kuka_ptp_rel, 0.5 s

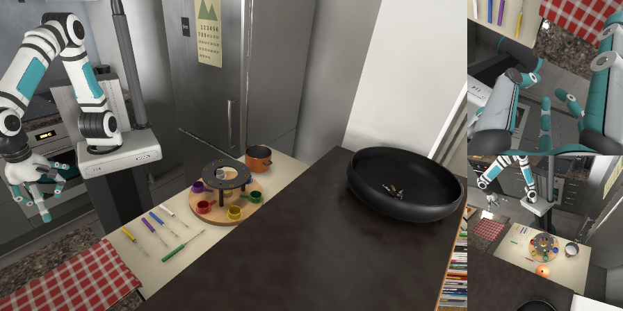R joints 29 -3 121 1 66 72, 391 -181 288, -6 5 -100, -21 -98 -4, 38, tips 0 -27 147, 112 -37 130, 16 21 147, -15 23 147, -112 -36 130. Torso joints 673. Base. Camera 1157 44 809, -73 40 -55, 47 88 0

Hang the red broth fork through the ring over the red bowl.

PTP_REL {A1 -10.76, A2 2.62, A3 0.00, A4 0.11, A5 0.21, A6 -28.15}
GRIP(37.2)
